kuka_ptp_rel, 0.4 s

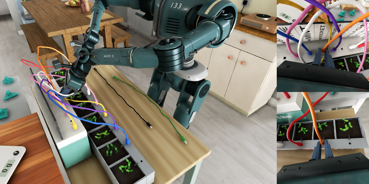R joints 83 68 -114 117 32 -41 69, 488 -284 102, 63 11 -77, 17 -99 0, 12. L joints 88 15 -101 76 58 -51 56, 636 -6 182, 60 -22 -77, -35 -94 0, 12. Torso joints 466. Base. Camera 727 670 673, -45 -65 -61, -82 57 0

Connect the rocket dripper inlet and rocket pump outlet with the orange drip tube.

R: PTP_REL {A1 -2.78, A2 -1.40, A3 0.09, A4 -2.11, A5 -2.48, A6 1.23, A7 1.77}
R: GRIP(0.4)
L: PTP_REL {A1 -1.14, A2 -0.58, A3 -0.65, A4 -1.26, A5 -0.78, A6 1.17, A7 0.23}
L: GRIP(0.0)
